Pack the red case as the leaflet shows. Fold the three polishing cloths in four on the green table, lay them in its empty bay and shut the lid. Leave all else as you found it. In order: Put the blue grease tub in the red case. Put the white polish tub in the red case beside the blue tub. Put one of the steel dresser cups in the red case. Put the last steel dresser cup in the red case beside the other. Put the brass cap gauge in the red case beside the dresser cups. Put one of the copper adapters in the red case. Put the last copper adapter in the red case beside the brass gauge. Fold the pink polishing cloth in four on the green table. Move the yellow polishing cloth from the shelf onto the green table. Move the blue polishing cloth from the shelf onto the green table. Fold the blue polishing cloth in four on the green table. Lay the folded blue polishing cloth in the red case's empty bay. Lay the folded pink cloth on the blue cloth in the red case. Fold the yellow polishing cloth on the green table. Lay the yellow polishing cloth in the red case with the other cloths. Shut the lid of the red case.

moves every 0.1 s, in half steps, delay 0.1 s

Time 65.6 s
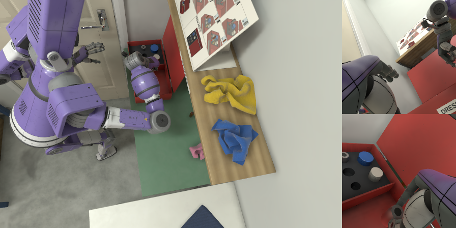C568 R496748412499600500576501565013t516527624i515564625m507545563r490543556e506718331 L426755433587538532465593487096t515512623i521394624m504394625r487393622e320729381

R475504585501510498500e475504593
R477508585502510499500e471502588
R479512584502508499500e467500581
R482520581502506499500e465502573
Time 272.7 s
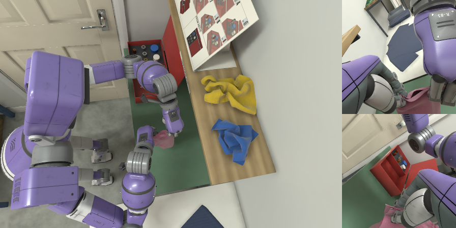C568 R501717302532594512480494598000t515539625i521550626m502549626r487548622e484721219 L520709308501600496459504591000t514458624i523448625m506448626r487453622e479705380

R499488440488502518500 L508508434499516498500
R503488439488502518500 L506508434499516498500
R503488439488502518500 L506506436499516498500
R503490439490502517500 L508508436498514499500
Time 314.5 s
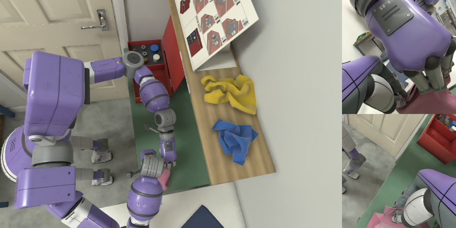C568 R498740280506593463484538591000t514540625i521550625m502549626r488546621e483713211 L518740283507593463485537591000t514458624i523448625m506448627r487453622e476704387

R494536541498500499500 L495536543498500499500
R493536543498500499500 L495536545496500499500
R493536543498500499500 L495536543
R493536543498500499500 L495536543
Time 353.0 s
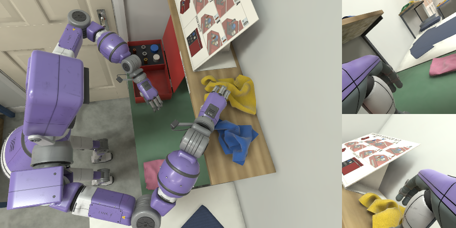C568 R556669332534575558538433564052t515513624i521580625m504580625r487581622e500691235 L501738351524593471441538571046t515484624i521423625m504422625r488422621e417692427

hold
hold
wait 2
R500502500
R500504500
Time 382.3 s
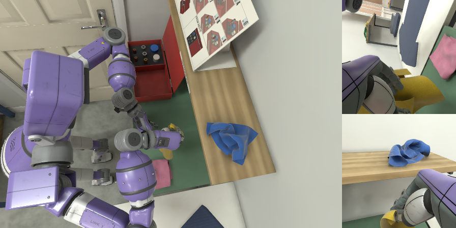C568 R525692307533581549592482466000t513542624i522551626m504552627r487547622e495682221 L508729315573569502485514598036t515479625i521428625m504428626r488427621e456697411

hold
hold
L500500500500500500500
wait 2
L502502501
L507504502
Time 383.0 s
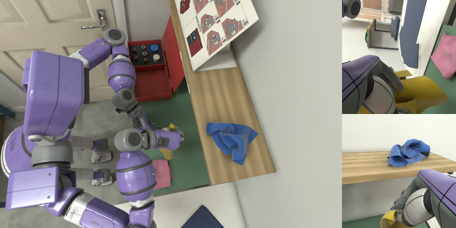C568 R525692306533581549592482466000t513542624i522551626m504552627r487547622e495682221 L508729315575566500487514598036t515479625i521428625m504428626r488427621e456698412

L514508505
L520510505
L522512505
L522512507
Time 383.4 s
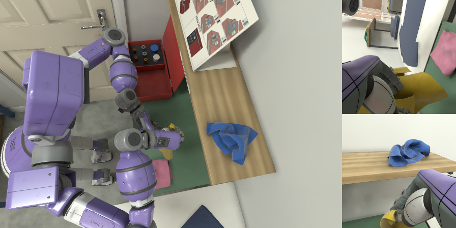C568 R525692306533581549592482466000t513542624i522551626m504552627r487547622e495682221 L513731316575567500487514598036t515479625i521428625m504428626r488427621e456699412

L522512507e501498498
L524512506e503496497
L524510504e503500497
L520510505e501504498
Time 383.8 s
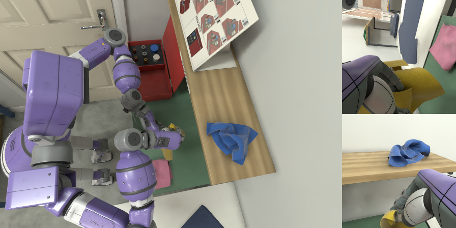C568 R525692307533581549592482466000t513542624i522551626m504552627r487547622e495681221 L517733317575567500487514598036t515479625i521428625m504428626r488427621e456698411

L514508505e501502498
L509506502499498498500e503502497
L506502500e503500497
Le501500498
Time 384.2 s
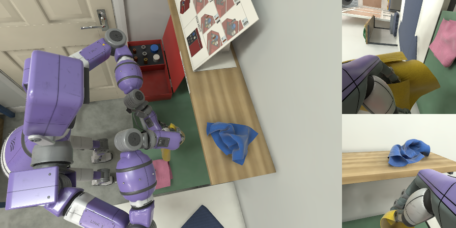C568 R525692306533581549592482466000t513542624i522551626m504552627r487547622e495682221 L520735317575566501486514598036t515479625i521428625m504428626r488427621e457699411

hold
hold
hold
hold
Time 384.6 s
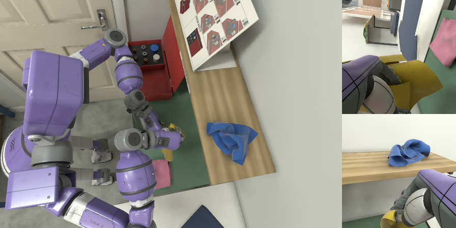C568 R525692307533581549592482466000t513542624i522551626m504552627r487547622e495681221 L520735317575566501486514598036t515479625i521428625m504428626r488427621e457699411

hold
hold
hold
hold
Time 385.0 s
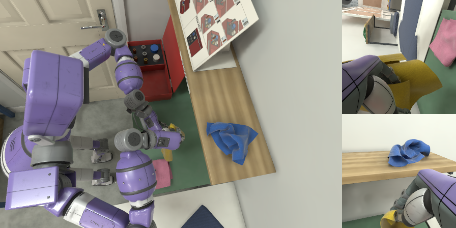C568 R525692307533581549592482466000t513542624i522551626m504552627r487547622e495681221 L520735317575566501486514598036t515479625i521428625m504428626r488427621e457699411

hold
hold
hold
hold
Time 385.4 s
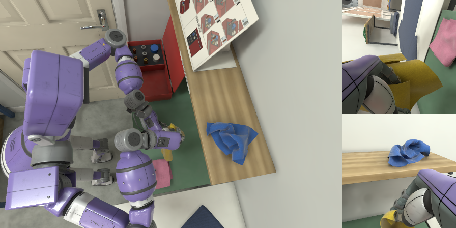C568 R525692307533581549592482466000t513542624i522551626m504552627r487547622e495681221 L520735317575566501486514598036t515479625i521428625m504428626r488427621e457699411

hold
hold
hold
hold
hold
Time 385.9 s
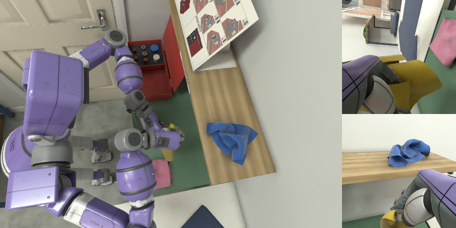C568 R525692307533581549592482466000t513542624i522551626m504552627r487547622e495681221 L520735317575566501486514598036t515479625i521428625m504428626r488427621e457699411

hold
hold
hold
hold
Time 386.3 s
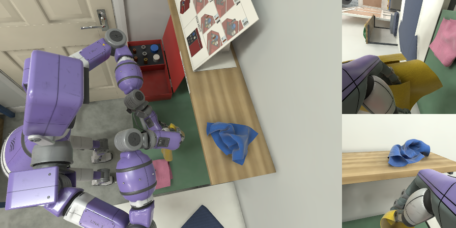C568 R525692307533581549592482466000t513542624i522551626m504552627r487547622e495681221 L520735317575566501486514598036t515479625i521428625m504428626r488427621e457699411

hold
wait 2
Lt500494500i500505500m500506500r500505500
hold
Lt500494500i500505500m500506500r500505500
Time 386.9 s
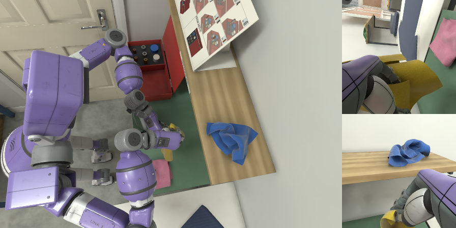C568 R525692307533581549592482466000t513542624i522551626m504552627r487547622e495681221 L520735317575566501486514598028t515475625i521431625m504432626r488431621e457699411

Lt500494500i500505500m500506500r500505500
Lt500495500i500505500m500506500r500504500
Lt499495500i500505500m500506500r500505500
Lt499495500i500505500m500506500r500505500
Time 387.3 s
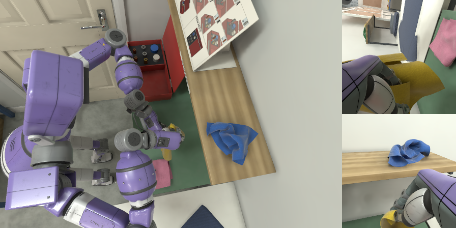C568 R525692307533581549592482466000t513542624i522551626m504552627r487547622e495681221 L520735317575566501486514598016t516469625i521437625m504439626r488436621e457699411

Lt500495500i500505500m500506500r500505500
Lt500494500i500506500m500506500r500505500
Lt500494500i500506500m500506500r500505500
Lt500494500i500506500m500506500r500505500
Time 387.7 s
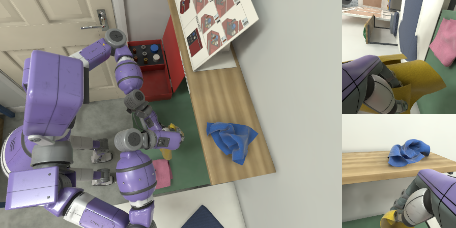C568 R525692307533581549592482466000t513542624i522551626m504552627r487547622e495681221 L520735317575566501486514598001t515462625i521444626m504447626r488443622e457699411

Lt500493499i500506499m500506499r500505500
Lt500493499i500507499m500505499r500505500
Lt500497499i500507498r500505500
Lt500495498i499504499m500504498r500505500
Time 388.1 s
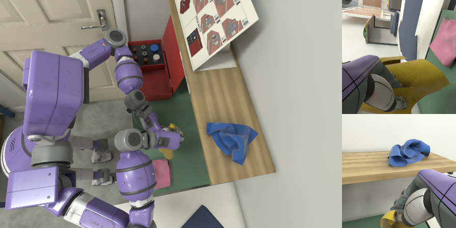C568 R525692307533581549592482466000t513542624i522551626m504552627r487547622e495681221 L520735317575566501486514598000t515461626i522447626m504449627r488448622e457699411

Lt502478492i498511495m501509495
Lt504463484i498517492m501513493
Lt506454475i497523487m502515491
Li498524487
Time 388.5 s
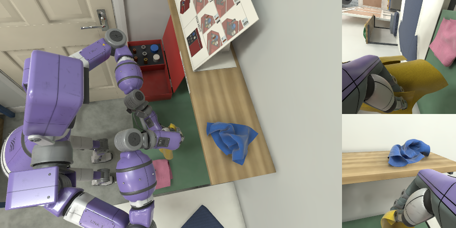C568 R525692307533581549592482466000t513542624i522551626m504552627r487547622e495681221 L520735317575566501486514598000t515460626i520449626m507450627r488452622e457699411

hold
hold
hold
hold
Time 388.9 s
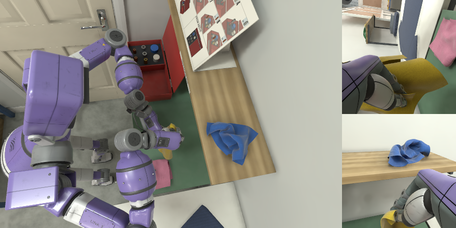C568 R525692307533581549592482466000t513542624i522551626m504552627r487547622e495681221 L520735317575566501487514598000t515458625i521447626m503451626r488453622e457699411

hold
hold
hold
hold
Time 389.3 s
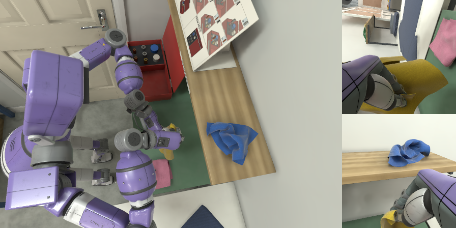C568 R525692307533581549592482466000t513542624i522551626m504552627r487547622e495681221 L520735317575566501487514598000t515458625i521447626m503451626r488453622e457699411

hold
hold
hold
hold
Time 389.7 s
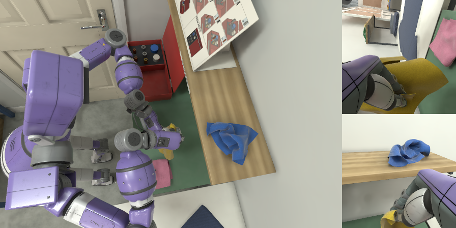C568 R525692307533581549592482466000t513542624i522551626m504552627r487547622e495681221 L520735317575566501487514598000t515458625i521447626m503451626r488453622e457699411

hold
hold
hold
R498502499501498502500 L495498505503504503500
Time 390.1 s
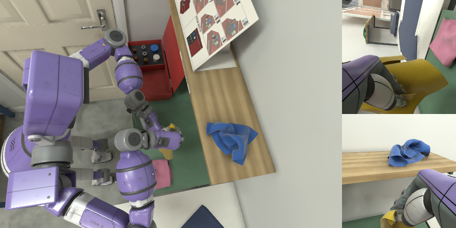C568 R525692307533581549592482466000t513542624i522551626m504552627r487547622e495681221 L520735317575566501487514598000t515458625i521447626m503451626r488453622e457699411

R494506500501492502500 L493496512506506507500
R487510499501486502500 L487494520509510512500
R483514498499480504500 L482496527514512515500
R481516497500476506500 L479492532515514519500m503514492
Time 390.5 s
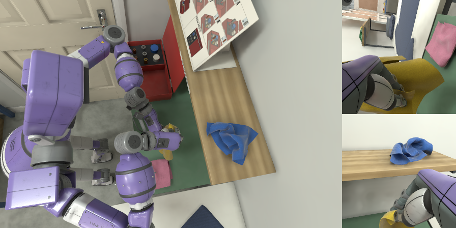C568 R523693307528581551595484473000t513542624i522551626m504552627r487547622e493683217 L518734321571570501491508599000t515458625i521447626m503451626r488453622e455690413

R481518497500474506500 L478490535516516521500
R479520497499474504500 L480490534516516521500
R479520497499474504500 L480490536518516520500
R481518499500476506500 L480490534518516520500
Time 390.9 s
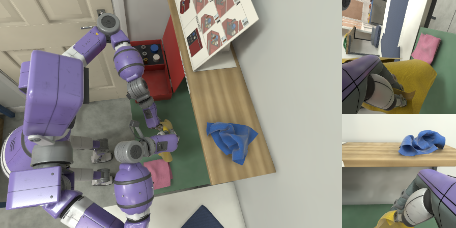C568 R517698306514583555599488494000t513542624i522551626m504552627r487547622e489687210 L512732329560580502504494600000t516457625i521447626m503452626r488453622e451678416

R479520499498476507500 L478490535518516520500
R477522498496476507500e483506473 L475488531516518521500
R474524496496476509500e481502476 L472484528516518521500
R474526496495476512500 L469482525516516521500
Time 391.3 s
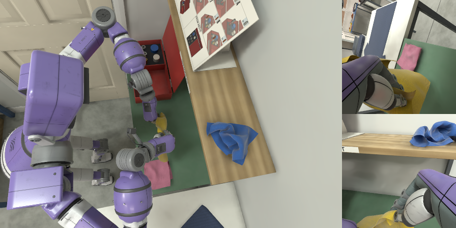C568 R512703306499584554599494512000t513542624i522551626m504552627r487547622e485689205 L506730336548587505519484597000t515457625i521447626m503452626r488453622e449674416

R472528497495476512500 L466480521516516521500
R472528497493478512500 L466480521516516521500
R472528497493480512500 L466480521516518521500
R470528497493480512500 L466480521518518520500e508476490
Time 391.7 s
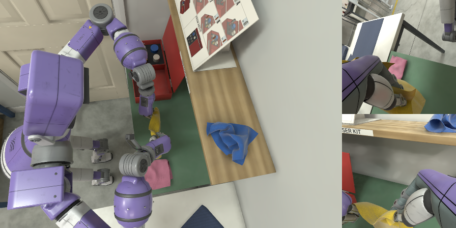C568 R506708305485586549596502526000t513542624i522551626m504552627r487547622e483690202 L499726340538592509532478592000t515457625i521447626m503452626r488453622e449670416

R470530497491480513500 L465482517520518520500
R470528495491482515500 L464484513519516518500
R468528496489486515500 L464486512519516516500
R468526498489488515500 L463486510518516514500
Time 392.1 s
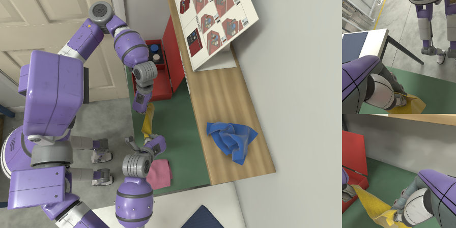C568 R499715304470586541591514539000t513542624i522551626m504553627r487547622e483692202 L491722344527595518547471584000t516456625i521447626m503452626r488452622e451666413

R468526498489488515500 L465488507518516514500
R476520496492492510500 L474490505515512511500
R485512498494496508500 L484494502510508506500r500502499
R493508498 L492498502505504503500
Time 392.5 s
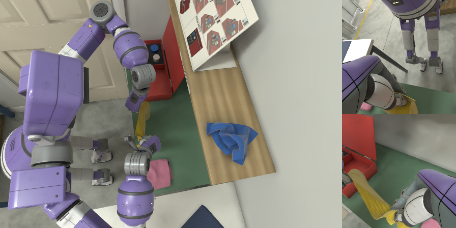C568 R492719304459585533587524544000t513542624i522551626m504553628r487547622e484693204 L485720346522594526558466574000t515456625i521447626m503452626r487451623e453663411

R499502498498498501500 L499500502
hold
L501500502
hold
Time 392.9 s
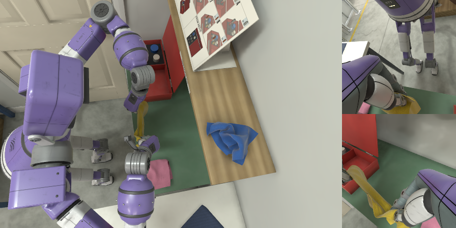C568 R492720304458585532586526545000t513543624i522551626m504553628r487547622e484693204 L484720346522594527559465573000t515456625i521447626m503452626r487451622e454663411

hold
hold
hold
hold
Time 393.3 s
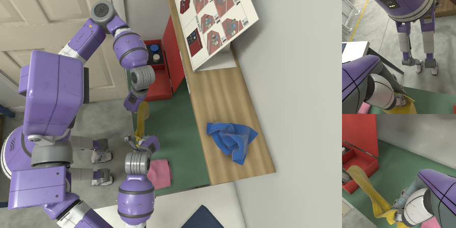C568 R492720304458585532586526545000t513543624i522551626m504553628r487547622e484693204 L484720346522594527559465573000t515456625i521447626m503452626r487451622e454663411

hold
hold
hold
hold
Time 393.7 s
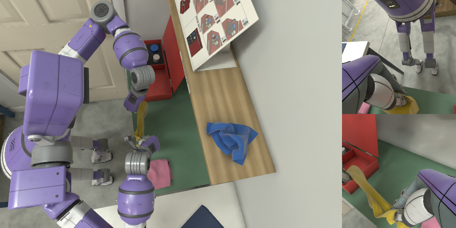C568 R492720304458585532586526545000t513543624i522551626m504553628r487547622e484693204 L484720346522594527559465573000t515456625i521447626m503452626r487451622e454663411

hold
hold
hold
hold
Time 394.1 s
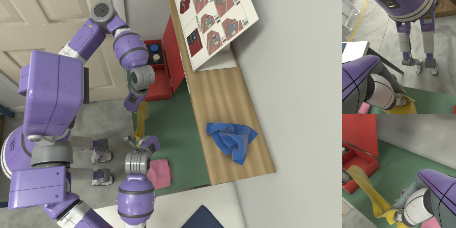C568 R492720304458585532586526545000t513543624i522551626m504553628r487547622e484693204 L484720346522594527559465573000t515456625i521447626m503452626r487451622e454663411

hold
hold
hold
hold
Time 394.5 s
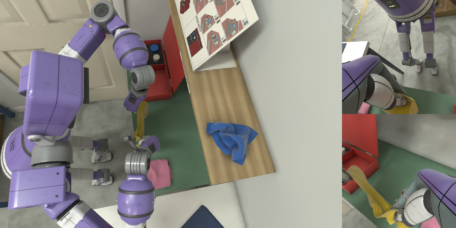C568 R492720304458585532586526545000t513543624i522551626m504553628r487547622e484693204 L484720346522594527559465573000t515456625i521447626m503452626r487451622e454663411

hold
hold
hold
hold
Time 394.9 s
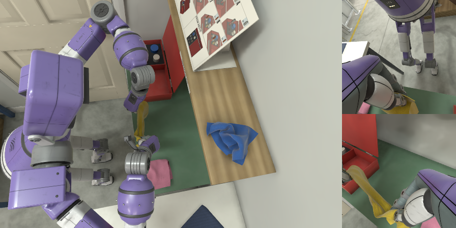C568 R492720304458585532586526545000t513543624i522551626m504553628r487547622e484693204 L484720346522594527559465573000t515456625i521447626m503452626r487451622e454663411

hold
hold
hold
hold
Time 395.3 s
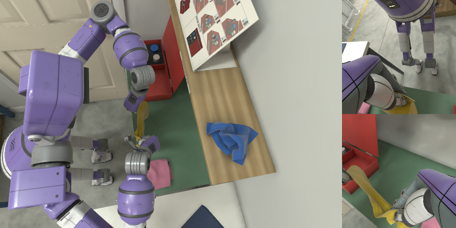C568 R492720304458585532586526545000t513543624i522551626m504553628r487547622e484693204 L484720346522594527559465573000t515456625i521447626m503452626r487451622e454663411

hold
hold
hold
R497506497 L498506499501496504500
R493512496499500502500 L495510495502496508500
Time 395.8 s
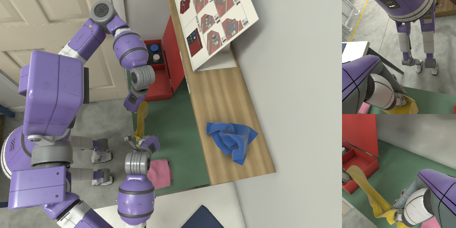C568 R491720304458585532586526545000t513543624i522551626m504553628r487547622e484693204 L483720346520594528559466573000t515456625i521447626m503452626r487451622e454663410

R488520493495502505500 L492518492503494512500e515500488
R485526491495502505500 L489526488506492515500e521498484
R492530494495500505500 L495532489508492514500
R503532497495500505500 L507534494507496511500
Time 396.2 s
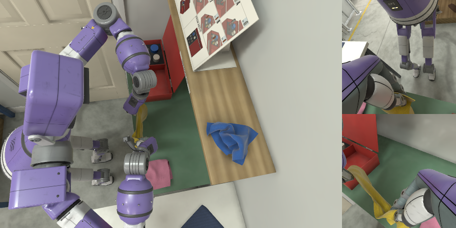C568 R489724302455584530585530544000t513543624i522551626m504553628r487547622e483695203 L481724344511594532559468574000t515456625i521447626m503452626r487451622e459663407

R517534502 L518534499508498508500
R528532505499500502500 L526532504509500504500
R533526506499500502500 L532528504508502500500
R536520505499500502500 L536522505508504498500
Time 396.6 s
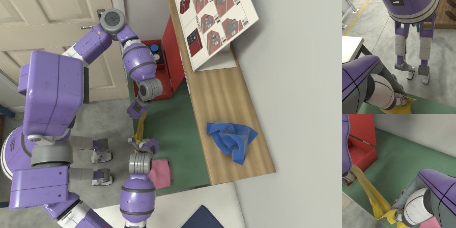C568 R493731303452583528584533543000t513543624i522551626m504553628r487547622e484698205 L485731344507592538560466572000t515456625i521447626m503452626r487451622e464666403

R541514506 L539514508509504496500
R543510507e512498513 L541510508509504494500e520494480
R543508507 L541508508508504492500e515492479
R543508507 L543508507508504492500
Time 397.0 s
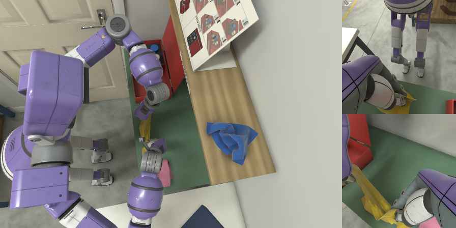C568 R501734304451583528583535543000t513543624i522551626m504553628r487547622e486699208 L494734345511589543561460568000t515456625i521447626m503452626r487452622e468666398

R543506507 L541510508508504492500
R543508507 L541510508508506492500
R543506507 L541508508508504492500
R537506507 L536506505508504492500
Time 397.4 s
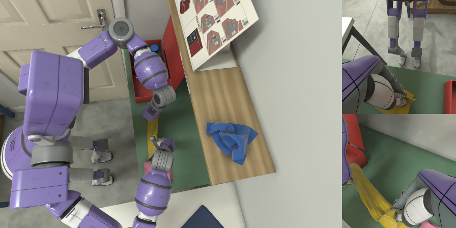C568 R512736306451583528583535543000t513543624i522551626m504553628r487547622e488700212 L505736347518585549561451563000t515456625i521447626m503451626r487452622e472666394

R530504505 L528506505507504494500
R519504503 L517504504503502497500
R509502502 L509502502501500498500t505461477
hold
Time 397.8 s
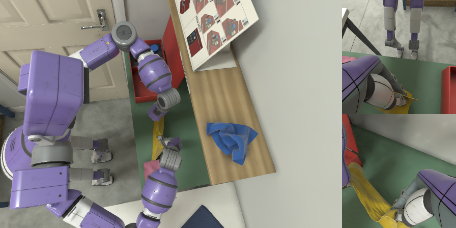C568 R516737307451583528583534543000t513543624i522551626m504553628r487547622e489700214 L509737348521583551560447560000t515456625i521447626m503451626r487452622e473667392

hold
hold
R508502500499500498500 L507502502501502498500e502492493
R515506502501500496500 L515506502505502495500
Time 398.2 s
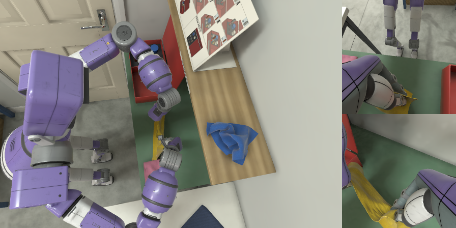C568 R517737307452583528584534543000t513543624i522551626m504553628r487547622e489700214 L509737348522583551560447560000t515456625i521447626m503451626r487452622e473666391

R526510506503500495500 L524512504508502492500
R536516509504500493500 L533516508510504489500
R540518512504500491500 L542518510513504488500
R542518512506500490500 L544520509513504486500
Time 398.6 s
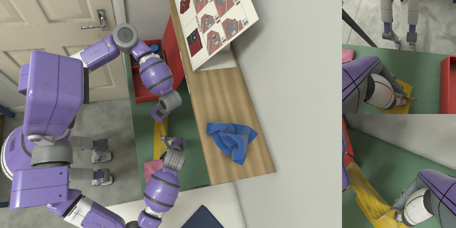C568 R524740309456585530585529544000t513543624i522551626m504553628r487547622e490702216 L517740350529577557557438554000t516456624i521447626m503452626r487453622e476667388

R544518509506500490500 L541520508513506486500
R544518511506500490500 L541520508513506486500
R540520512504500491500e506506517 L539522508511504487500
R540524510502502493500e506506517 L540526510510504489500
